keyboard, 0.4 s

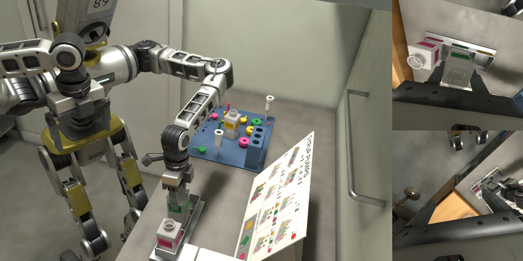R -237 516 650, 0 100 0, 75 0 67, 110. L -13 786 706, 6 99 -12, 31 10 94, 54. Base. Camera 920, 3 60 80, 100 -5 0

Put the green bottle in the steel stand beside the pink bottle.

L> d4 f6 s9 i6 j3 x5
